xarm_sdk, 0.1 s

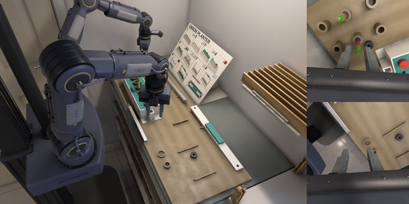R 382 -178 213, -1 0 -100, 86 -51 0, 38. L 546 360 118, -1 -1 -100, -49 -87 1, 28. Base. Camera 144 -745 854, 28 67 -69, 93 -38 0
right.set_servo_cartesian([381.7, -178.4, 213.4, -179.8, 0.3, 59.1])
right.set_gripper_position(294)
left.set_servo_cartesian([546.1, 360.4, 118.5, 179.5, 0.1, -29.6])
left.set_gripper_position(213)
base.move(0.0, 0.0, 0.0)

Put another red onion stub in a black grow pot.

right.set_servo_cartesian([381.6, -178.4, 213.5, -179.8, 0.3, 59.2])
left.set_servo_cartesian([545.8, 360.3, 102.6, 179.6, 0.1, -29.6])
base.move(0.2, 0.2, 0.0)
